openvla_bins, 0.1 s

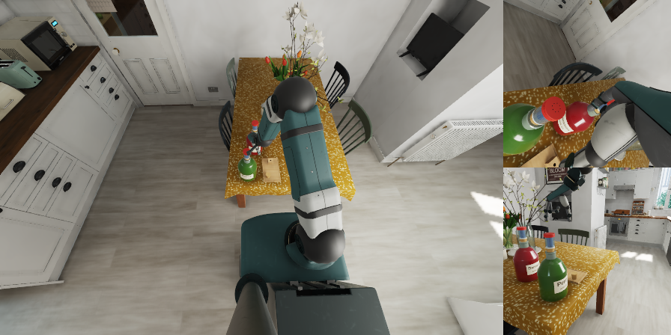R 20 -121 974, 14 43 89, -45 -78 44, 58, tips 15 -3 124, 15 97 125, 7 43 74. Camera 1149, 0 -50 -87

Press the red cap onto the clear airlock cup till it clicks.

134 124 127 128 129 130 155 128 128 128 128 128 128 128 128 128
